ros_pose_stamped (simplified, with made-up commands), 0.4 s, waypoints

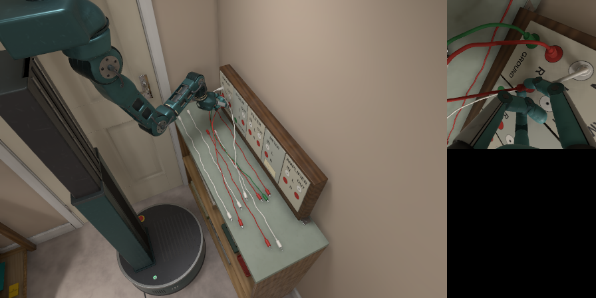R 533 208 980, 78 6 -63, 62 5 78, 21, tips 0 29 105, 12 7 152, -10 6 151. Base. Camera 151 -727 1864, 23 59 -77, 92 -39 -2
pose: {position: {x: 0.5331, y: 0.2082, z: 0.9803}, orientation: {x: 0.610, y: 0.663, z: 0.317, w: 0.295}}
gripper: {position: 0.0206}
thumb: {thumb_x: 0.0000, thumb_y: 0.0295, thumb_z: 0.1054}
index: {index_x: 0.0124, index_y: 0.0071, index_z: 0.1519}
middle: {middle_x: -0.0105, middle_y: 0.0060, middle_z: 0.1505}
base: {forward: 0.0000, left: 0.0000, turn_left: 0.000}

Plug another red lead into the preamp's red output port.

pose: {position: {x: 0.5445, y: 0.2082, z: 0.9808}, orientation: {x: 0.611, y: 0.662, z: 0.317, w: 0.295}}
gripper: {position: 0.0060}
thumb: {thumb_x: 0.0000, thumb_y: 0.0294, thumb_z: 0.1055}
index: {index_x: -0.0044, index_y: -0.0026, index_z: 0.1417}
middle: {middle_x: 0.0057, middle_y: -0.0033, middle_z: 0.1402}
base: {forward: 0.0001, left: 0.0000, turn_left: 0.000}
